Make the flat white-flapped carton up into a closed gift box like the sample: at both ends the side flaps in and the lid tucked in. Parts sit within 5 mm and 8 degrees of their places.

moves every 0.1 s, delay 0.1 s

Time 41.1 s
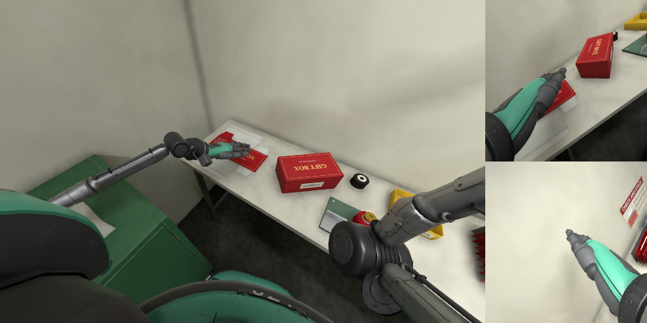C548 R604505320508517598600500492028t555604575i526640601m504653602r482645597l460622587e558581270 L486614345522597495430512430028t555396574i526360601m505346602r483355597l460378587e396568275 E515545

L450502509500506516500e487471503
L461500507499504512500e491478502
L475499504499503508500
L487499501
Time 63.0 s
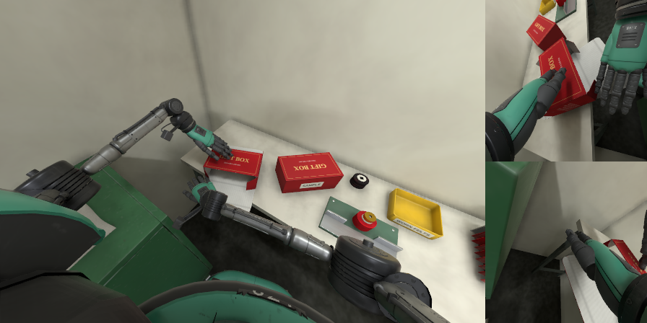C548 R464641324493599511443487581030t555604574i527644597m505654602r483645597l461622586e558587264 L461618364484599503401484506030t555396574i526357597m504346601r482355597l460377586e410567293 E515545

R530500504l498501497
R526501507
R519501512r498500500l500499500
R512501514l501500501
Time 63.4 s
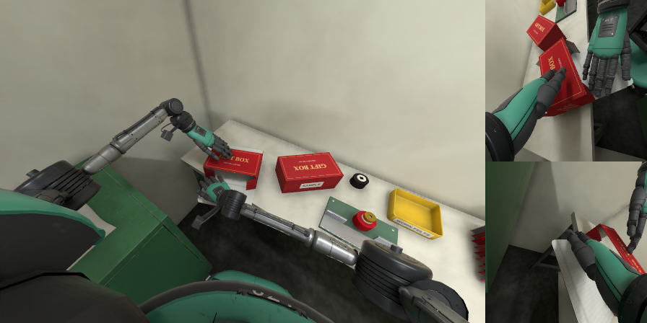C548 R476641325493599511443487581030t555604574i527644597m505654602r484645598l460623584e569588262 L461618364484599503401484506030t555396574i526357597m504347602r482355597l460377586e410567293 E515545

R508500516r498500500l501499502
R506500512m498500500
R503497490l500500501e508501497 Lm500514513
R501495464e515507485
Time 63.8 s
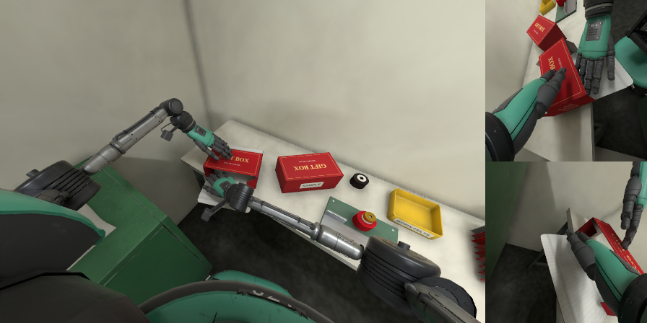C548 R480641330493599510443488581030t555604574i527644597m506653602r482645598l460623585e570586264 L461618364484599503401484506029t555396574i526357597m504347602r482355597l460377586e410567293 E515545

R499493448r501500500e517512477
R499493449l500500499e514511477
R499496466l500501498e508507486
R499499487
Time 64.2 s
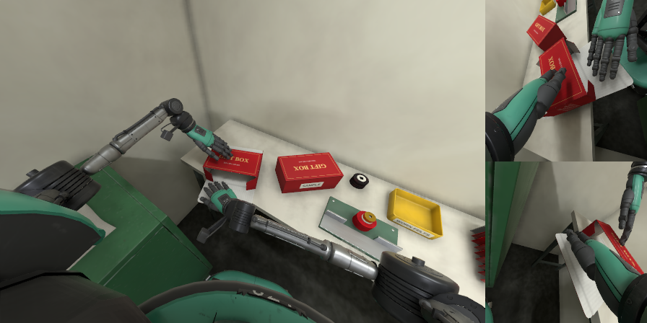C548 R480638314493599511444487582030t555604574i527644597m504653602r482645598l460623585e576590256 L461618364484599503401484506029t555396574i526357597m504347602r482355597l460377586e410567293 E515545

R499501499499500500500l499501498
hold
hold
R502502482499499500500l500502498
